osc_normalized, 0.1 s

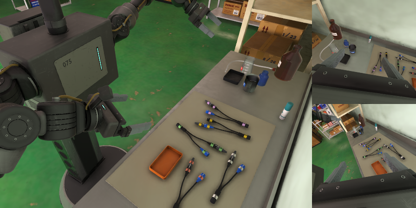R 419 -101 316, 31 84 -45, 91 -40 -12, 110. L 448 499 342, 84 10 -53, 7 -99 -8, 110. Base. Camera 678 -429 721, -37 64 -67, 87 50 0

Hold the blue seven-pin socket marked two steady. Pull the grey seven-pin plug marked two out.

[0.000, 0.000, 0.000, 0.000, 0.000, 0.000, -1.00, 0.000, 0.000, 0.000, 0.000, 0.000, 0.000, -1.00, 0.036, 0.001, 0.096]
